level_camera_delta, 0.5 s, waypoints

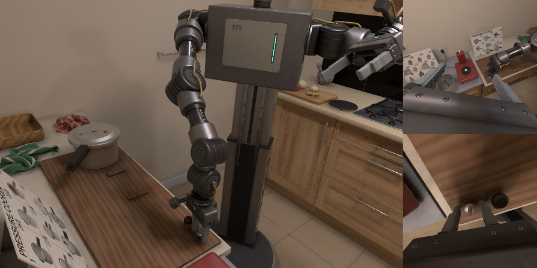R 31 700 712, 0 100 -1, -50 1 86, 44. L 318 163 651, -79 51 -33, -20 30 93, 110. Base. Camera 1584, 2 45 89, 100 -5 0

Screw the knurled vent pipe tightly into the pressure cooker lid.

R500500500500500500456 L500500500 B500500500
